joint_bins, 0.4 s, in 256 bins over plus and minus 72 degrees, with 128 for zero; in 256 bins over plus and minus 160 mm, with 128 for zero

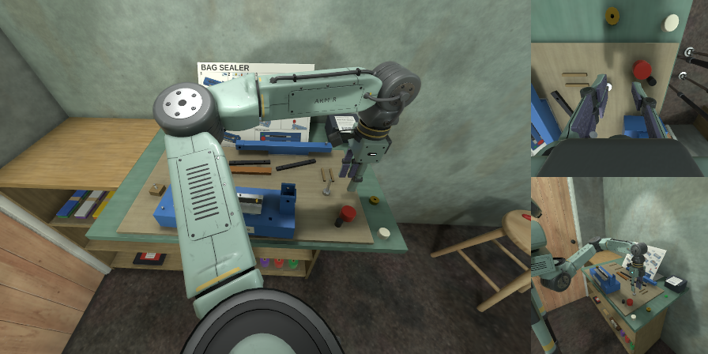R joints -25 109 80 108 -111 -93 9, 605 -244 114, -1 1 -100, -100 9 1, 40. Torso joints 610. Base. Camera 236 -3 519, 69 -2 -73, -4 -100 0

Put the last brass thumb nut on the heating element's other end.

153 125 142 112 135 135 90 84 127 128 128 128
